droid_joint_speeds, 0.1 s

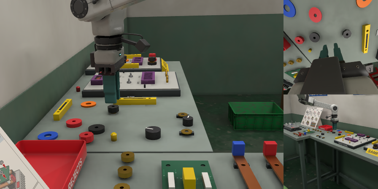R joints -58 65 104 82 -66 -74 -19, 788 74 70, -1 0 -100, -22 -98 0, 22. Torso joints 567. Base. Camera 734 823 310, -3 -95 -30, -100 3 -3

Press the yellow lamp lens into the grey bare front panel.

[-0.39, 0.04, 0.03, -0.22, -0.08, 0.09, 0.26, 0.76, -0.002, 0.000, 0.000, 0.00]
